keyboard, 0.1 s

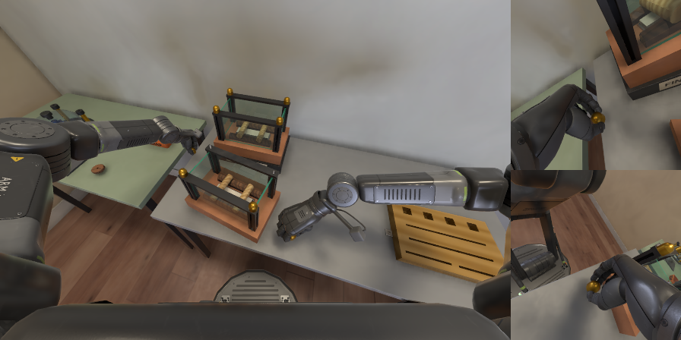R 118 565 184, 0 100 0, -95 0 -32, 19, tips 15 30 124, 21 65 125, 4 63 125, -13 58 122, -28 60 109. L -282 572 568, 0 100 0, -4 0 -100, 18, tips 14 -29 125, 21 -61 126, 4 -62 126, -13 -55 122, -27 -56 110. Base. Head 0 51. Camera 654, 0 79 62, 100 0 0

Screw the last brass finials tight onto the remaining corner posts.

R> a2 r20 w10 q2 x15 L> d1 r18 q6 x15
